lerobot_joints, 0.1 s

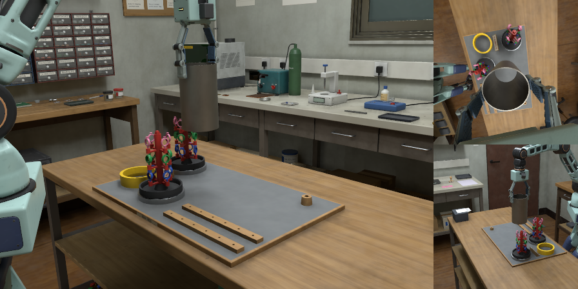R joints -23 29 17 68 -8 83 -81, 491 308 330, 0 0 -100, 87 50 0, 99. Torso joints 403. Base. Camera 215 -781 429, 27 93 -26, 96 -29 -3
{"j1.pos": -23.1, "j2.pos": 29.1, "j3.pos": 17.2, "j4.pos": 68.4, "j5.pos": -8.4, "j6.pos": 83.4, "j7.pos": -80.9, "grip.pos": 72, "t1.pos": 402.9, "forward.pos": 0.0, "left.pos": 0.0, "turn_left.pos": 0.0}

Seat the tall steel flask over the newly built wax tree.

{"j1.pos": -22.3, "j2.pos": 20.4, "j3.pos": 18.3, "j4.pos": 77.3, "j5.pos": -6.4, "j6.pos": 83.3, "j7.pos": -79.9, "grip.pos": 66, "t1.pos": 403.1, "forward.pos": -0.1, "left.pos": 0.0, "turn_left.pos": 0.0}
